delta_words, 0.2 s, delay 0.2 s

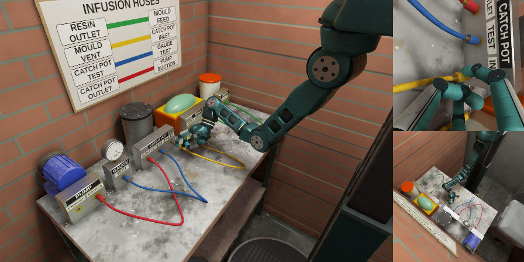R -72 654 808, -76 65 -3, -35 -37 86, 25, tips 0 29 107, 13 8 150, -16 9 151. Base. Camera 705, 0 57 82, 100 0 0

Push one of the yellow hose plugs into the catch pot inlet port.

R left 7 away 5 close 15t500500500i489494495m514493492 B500500500
